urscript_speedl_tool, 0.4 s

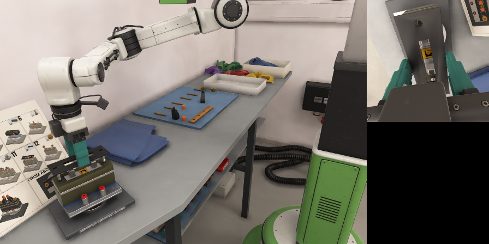R -290 378 609, 1 100 0, -65 1 76, 55. Base. Camera 1397, -1 42 91, 100 3 0

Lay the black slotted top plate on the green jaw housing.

speedl(in_tool([-0.002, -0.001, 0.005, -0.02, -0.01, 0.00]), a=5)
rq_move(131)
set_base([0.000, 0.000, 0.000])
